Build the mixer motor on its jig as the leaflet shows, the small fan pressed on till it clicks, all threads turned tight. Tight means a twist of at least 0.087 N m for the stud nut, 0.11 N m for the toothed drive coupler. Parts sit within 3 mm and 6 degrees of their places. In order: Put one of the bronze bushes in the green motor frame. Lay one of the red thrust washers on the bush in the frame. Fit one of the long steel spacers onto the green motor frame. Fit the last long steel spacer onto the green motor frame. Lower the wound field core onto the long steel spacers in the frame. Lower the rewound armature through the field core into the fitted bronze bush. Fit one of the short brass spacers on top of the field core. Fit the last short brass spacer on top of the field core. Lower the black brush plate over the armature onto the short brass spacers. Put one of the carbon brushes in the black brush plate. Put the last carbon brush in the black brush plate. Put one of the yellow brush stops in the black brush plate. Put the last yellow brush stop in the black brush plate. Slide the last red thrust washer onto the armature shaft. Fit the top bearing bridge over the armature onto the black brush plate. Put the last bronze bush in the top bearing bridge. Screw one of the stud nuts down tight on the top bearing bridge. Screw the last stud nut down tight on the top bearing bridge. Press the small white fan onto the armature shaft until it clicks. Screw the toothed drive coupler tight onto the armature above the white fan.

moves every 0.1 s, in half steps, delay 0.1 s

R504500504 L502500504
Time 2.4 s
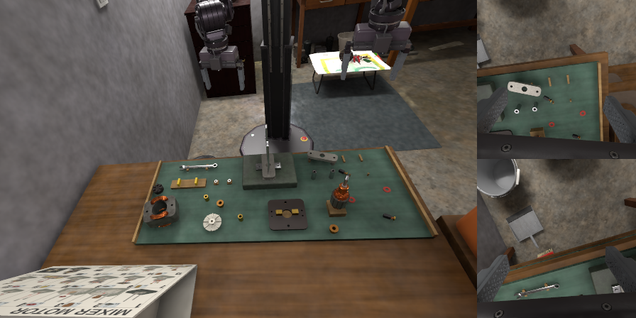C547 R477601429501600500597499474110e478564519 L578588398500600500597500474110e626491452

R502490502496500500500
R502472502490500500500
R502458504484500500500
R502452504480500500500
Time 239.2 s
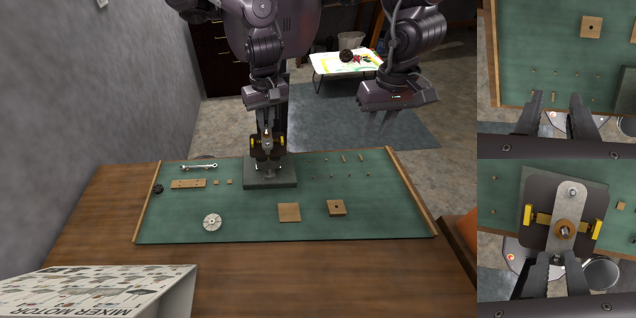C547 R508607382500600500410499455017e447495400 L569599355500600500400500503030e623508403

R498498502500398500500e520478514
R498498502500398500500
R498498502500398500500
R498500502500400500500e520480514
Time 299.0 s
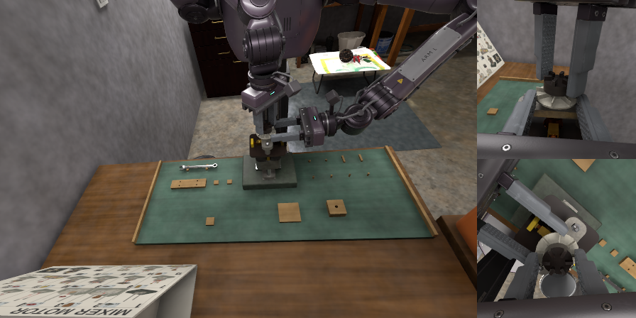C547 R507601373500600500442500418041e454486407 L510605373400508504504500600045e633552404

R498498502500398500500
R498500502500398500500e504500498
R498498502500398500500e498504494
R498498500500398498500e500504496
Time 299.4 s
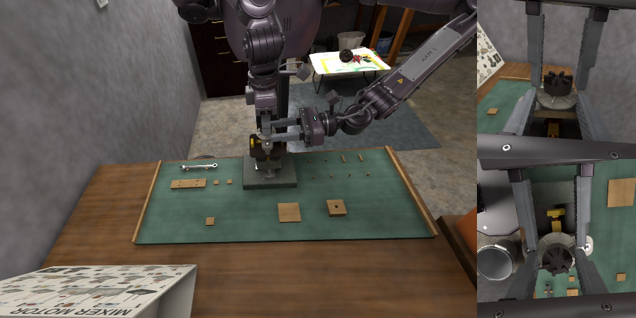C547 R507601373500600500518500402041e455485408 L510605373400508504504500600045e633552404

R498500502500402500487
R498500504500432500500e504502498
R498498504500464500500e490512488
R496498502500486500500
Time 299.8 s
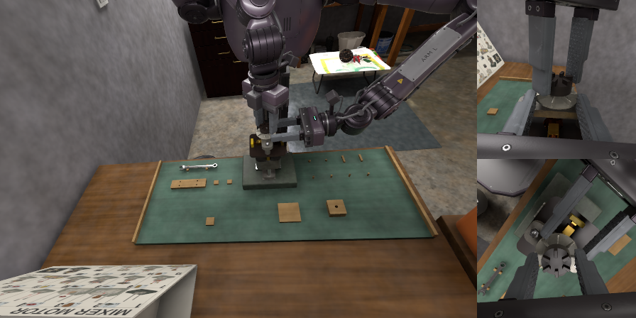C547 R507601373500600500569500428035e455485408 L510605373400508504504500600045e633552404

hold
R498498502500500500500
R498498502500500500494
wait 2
R498498502500544500500
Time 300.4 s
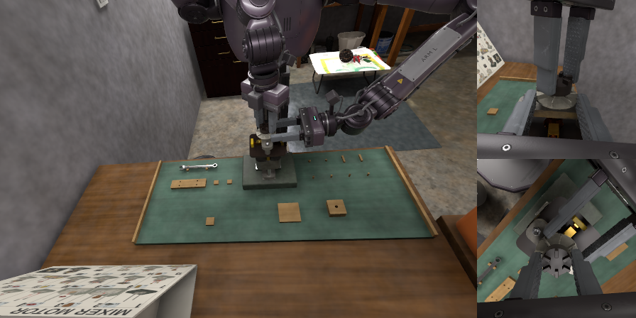C547 R507601373500600500574500432033e454486407 L510605372400508503504500600045e633552404

R498498502500588500500
R496498502500602500500
R496498502500604500500
R496498502500604500500
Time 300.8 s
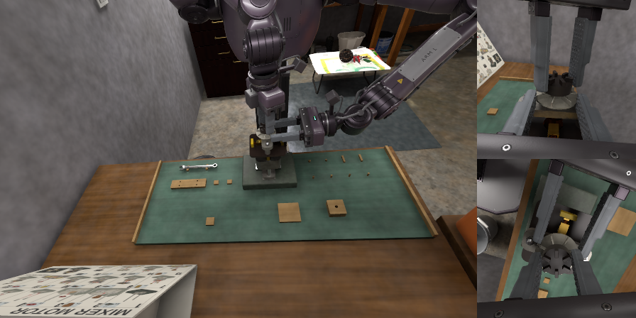C547 R507601373500600500529500404033e450489404 L510604372400508504504500600045e633552404

R496498504498602500500e488520484
R496498504498602500500
R496498504500602500500
R496498504500602502500
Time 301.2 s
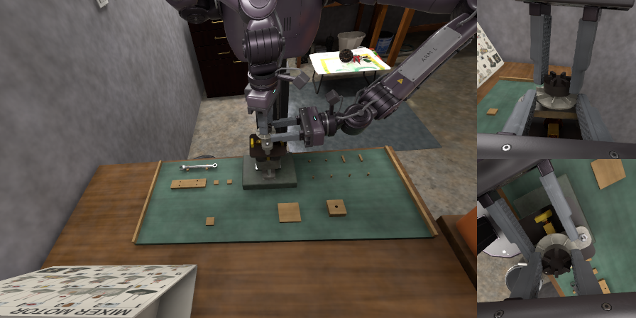C547 R507601372501600500452500413033e446494401 L510604373400508504504500600045e633552404

R498498504500602502500e496520488
R498498506500604500500
R498498506500604502500
R498498504500602502500e498520486
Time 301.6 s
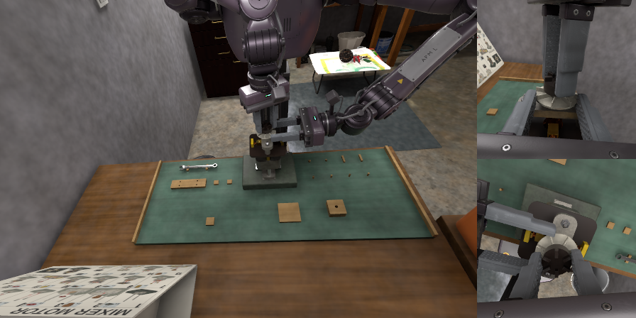C547 R507601372501600500403501474033e443500398 L510604373400508504504500600045e633552404

R498498506500602500500
R498498506500602502500
R498498504502602502500e502518488
R500498506502602500500
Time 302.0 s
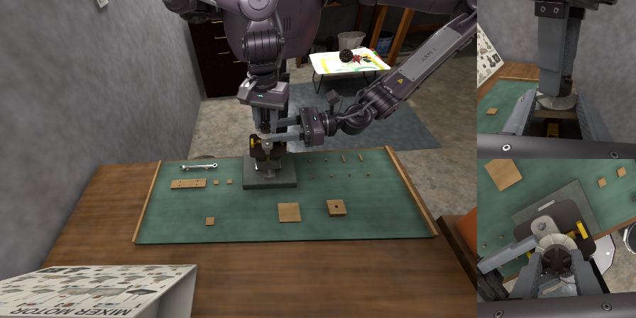C547 R507601372500600499414501551033e440505395 L510604373400508504504500600046e633552404

R500498506502602500500
R500498504502602500500e506502498
R500498504502604500500e508494502
R502498504500602500500e504504496
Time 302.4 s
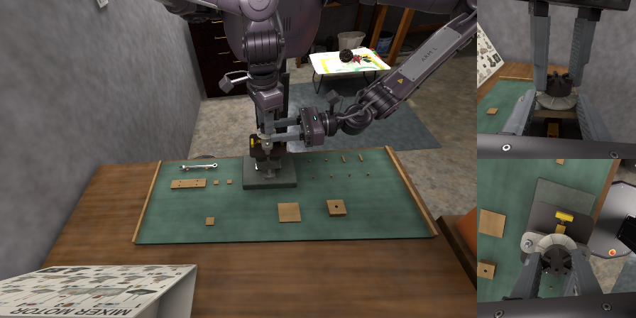C547 R507601372500600500476500597033e440507394 L510605373400508504504500600046e633552404

R500498504500602500500e504498498
R500498502500602498500
R500498502500602498500e500508496
R500496502500602498500e504496502
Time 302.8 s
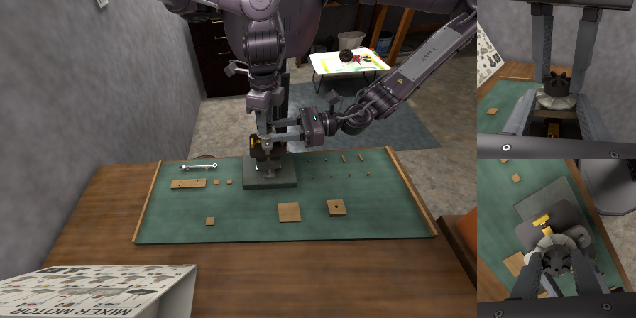C547 R507601373500600500561500579033e440508394 L510605373400508504504500600046e633552404

R500496502500598500510
R500496502500568500508e502508496
R500496502498536500500
R498496502498516500500
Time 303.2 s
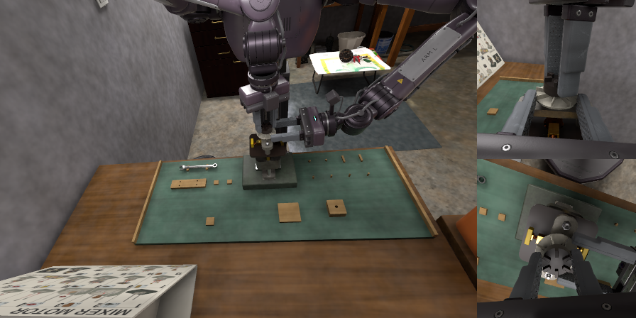C547 R507601373500600501595500530033e440509393 L510605372400508504504500600046e633552404

hold
hold
R498500502
hold
hold
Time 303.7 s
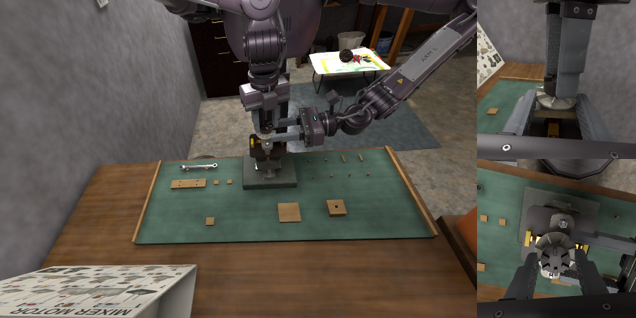C547 R507601373500600500597500526041e440509393 L510605373400508504504500600045e633552404

R496500504500456500500
R498500504500414500500e506484506
R498498502500402500500
R498498502500400500500e510478510
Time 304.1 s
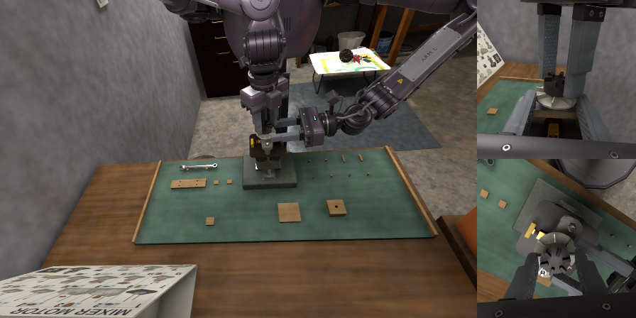C547 R507601373500600500571500571041e441506395 L510605373400508504504500600045e633552404

R498498502500400500500
R496498502500400500500
R496500504500402500500e510480510
R498500504500402500500
